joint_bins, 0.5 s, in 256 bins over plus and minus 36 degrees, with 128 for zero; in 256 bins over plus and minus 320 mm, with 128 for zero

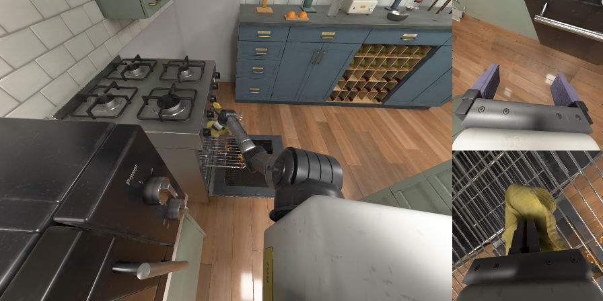R joints 8 32 52 62 34 -66 139, 368 -769 576, 54 -20 -82, -35 -94 1, 3. L joints -46 14 102 137 -116 98 -30, 5 617 868, 38 48 -79, 33 -87 -37, 94. Torso joints 247. Base. Head -80 54. Camera 173 -72 1307, 10 -57 -81, -99 -17 0

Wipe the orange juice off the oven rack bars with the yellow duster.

108 128 114 147 172 103 79 0 128 128 128 128 128 128 128 255 128 128 128 128 128 128
